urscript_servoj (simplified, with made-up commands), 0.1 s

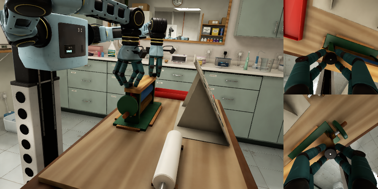R joints 114 41 -106 109 -73 84 13, 437 -131 182, 0 1 -100, -62 -78 0, 21, tips 19 -19 131, 19 18 131, -19 18 131, -19 -18 131. L joints 99 38 -91 99 -82 94 -11, 475 131 182, 0 0 -100, 31 -95 0, 21, tips 19 18 131, 19 -19 131, -19 -19 131, -19 19 131. Torso joints 654. Base. Camera 666 -779 340, -25 93 -28, 96 28 6
right: servoj([1.9933, 0.7108, -1.8583, 1.8997, -1.2717, 1.4619, 0.2264])
right: rq_move(208)
right: set_thumb([0.019, -0.019, 0.131])
right: set_index([0.019, 0.018, 0.131])
right: set_middle([-0.019, 0.018, 0.131])
right: set_ring([-0.019, -0.018, 0.131])
left: servoj([1.7345, 0.6629, -1.5833, 1.7251, -1.4319, 1.6362, -0.1859])
left: rq_move(207)
left: set_thumb([0.019, 0.018, 0.131])
left: set_index([0.019, -0.019, 0.131])
left: set_middle([-0.019, -0.019, 0.131])
left: set_ring([-0.019, 0.019, 0.131])
set_torso([0.654])
set_base([0.000, 0.000, 0.0000])

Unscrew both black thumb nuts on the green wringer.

right: servoj([2.0386, 0.6993, -1.9117, 1.9011, -1.2464, 1.4285, 0.8373])
right: set_thumb([0.018, -0.018, 0.131])
right: set_index([0.019, 0.017, 0.130])
left: servoj([1.7130, 0.6615, -1.5562, 1.7225, -1.4454, 1.6534, -0.8220])
left: set_index([0.019, -0.020, 0.131])
